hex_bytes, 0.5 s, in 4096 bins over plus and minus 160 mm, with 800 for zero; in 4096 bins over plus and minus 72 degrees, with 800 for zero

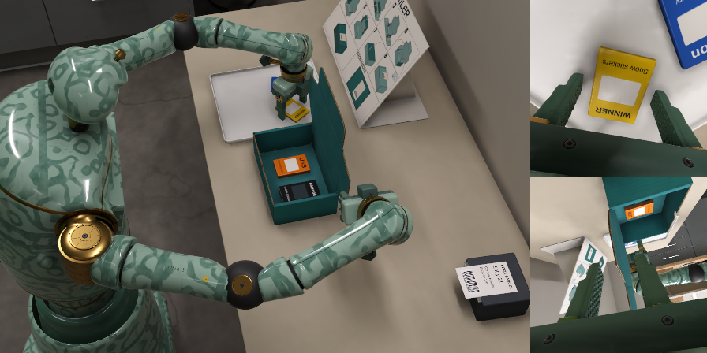R 167 1269 945, -19 61 77, -98 -5 -21, 36. L 47 1464 1392, -1 100 0, 69 1 72, 75. Base. Camera 1483, -1 79 62, 100 2 0

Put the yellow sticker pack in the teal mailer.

800800800800800800AB97F67F68017FF804801967800800800
